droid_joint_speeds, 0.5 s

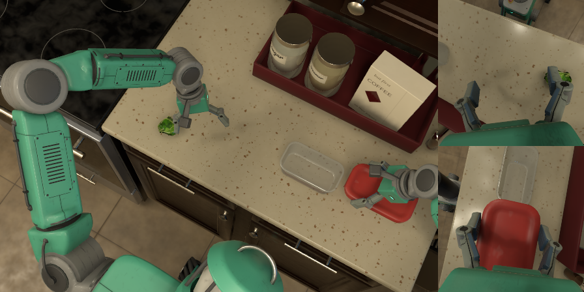R joints 125 29 45 89 -27 -52 112, 558 -149 113, -3 50 -87, 100 6 0, 97. L joints 137 37 28 103 -33 -57 59, 478 277 82, -14 -30 -94, -60 78 -17, 112. Torso joints 310. Base. Camera 72 -30 1287, 30 19 -94, 54 -84 1

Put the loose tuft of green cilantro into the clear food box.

[0.00, 0.00, 0.00, -0.01, 0.00, 0.00, 0.00, 0.24, 0.34, 0.07, -0.30, 0.33, -0.62, 0.07, -0.20, 0.03, 0.000, 0.000, 0.000, 0.000]
